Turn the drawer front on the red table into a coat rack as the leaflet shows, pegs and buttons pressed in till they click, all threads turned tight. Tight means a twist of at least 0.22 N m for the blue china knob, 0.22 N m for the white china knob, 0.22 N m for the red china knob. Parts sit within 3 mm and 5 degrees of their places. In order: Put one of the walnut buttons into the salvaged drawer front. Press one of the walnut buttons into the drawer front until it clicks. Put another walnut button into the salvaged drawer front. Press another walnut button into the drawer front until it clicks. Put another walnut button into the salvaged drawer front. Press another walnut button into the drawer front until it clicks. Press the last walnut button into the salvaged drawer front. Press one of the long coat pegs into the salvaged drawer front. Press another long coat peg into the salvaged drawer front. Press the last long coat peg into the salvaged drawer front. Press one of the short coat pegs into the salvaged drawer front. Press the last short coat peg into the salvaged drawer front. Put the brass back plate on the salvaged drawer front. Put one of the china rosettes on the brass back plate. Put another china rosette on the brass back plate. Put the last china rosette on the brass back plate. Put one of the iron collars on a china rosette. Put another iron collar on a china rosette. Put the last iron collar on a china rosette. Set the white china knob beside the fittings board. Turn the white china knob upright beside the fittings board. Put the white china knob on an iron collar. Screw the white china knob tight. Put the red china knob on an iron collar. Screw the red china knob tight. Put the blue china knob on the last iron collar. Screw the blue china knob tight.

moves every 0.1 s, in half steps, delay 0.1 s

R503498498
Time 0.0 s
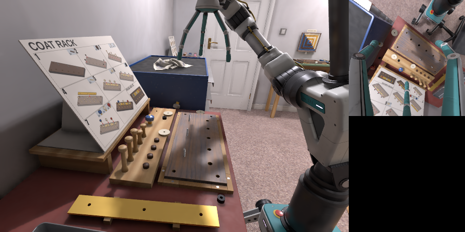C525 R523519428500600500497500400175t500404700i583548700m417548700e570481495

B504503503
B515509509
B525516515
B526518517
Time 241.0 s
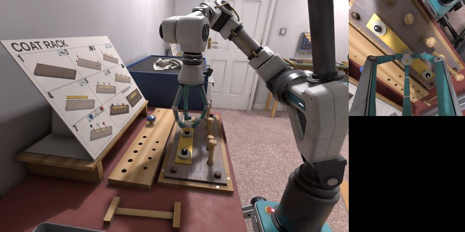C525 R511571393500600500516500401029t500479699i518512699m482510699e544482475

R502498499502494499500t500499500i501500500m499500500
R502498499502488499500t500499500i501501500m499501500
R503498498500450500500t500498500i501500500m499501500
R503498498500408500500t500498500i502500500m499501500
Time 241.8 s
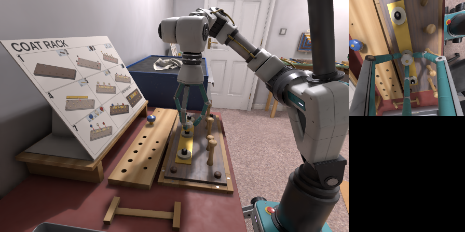C525 R512571393500600500581500441039t500475699i523514700m478513700e538492478

R501498497501366502500
R503498498500366500500t500499501
R503500498500366500500
R501500497500366500500e480540505
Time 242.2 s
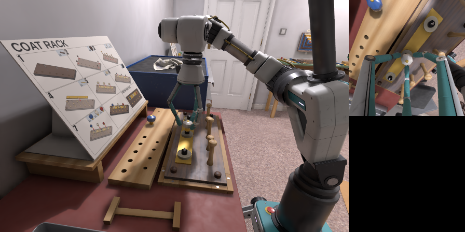C525 R512571393500600500598500520041t500473700i523514700m477513700e534499479

R501498497500366500500t500499500
R501496497500366500500
R502498499500366500500
R502498499500366500500e487534506
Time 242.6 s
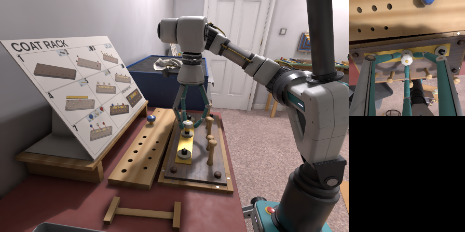C525 R511571393500600500552500586041t500472700i523514700m477513700e531505479

R503498498500366500500
R502498496500366500500
R502498496500366500500
R501500497500366500500e487532498
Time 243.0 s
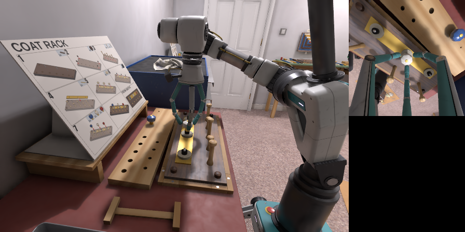C525 R512571393500600500472500596042t500472700i523514700m477513700e528511479

R502498499500366500500
R503496498501366502500
R502498499500366500500
R501498497500366500500e493524500
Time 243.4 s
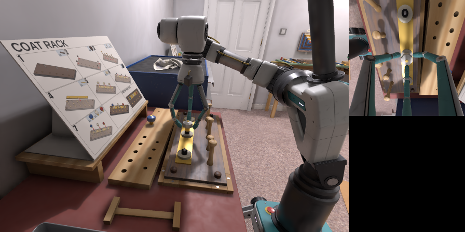C525 R512571393500600500416500553042t500472700i523514700m477513700e527514479

R501498497500368500500e501500502
R503498498500374500500t500503500i497498500m503498500
R503498498500414500500t500506500i495497500m505497500
hold
